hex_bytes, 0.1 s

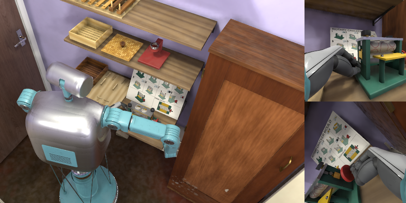R 163 1472 1012, -70 0 72, 69 26 67, 0, tips 21 45 81, 17 47 124, 6 44 75. L -56 1487 1120, 83 56 -4, -38 50 -78, 0, tips 14 -40 124, 22 -49 125, 4 -49 125. Base. Camera 1534, 6 77 63, 100 -8 0

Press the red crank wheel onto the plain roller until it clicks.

8037E68357FF8067F4FFF800800800800800800800800800800800800800800800FFF800800800800800800800800800800800800
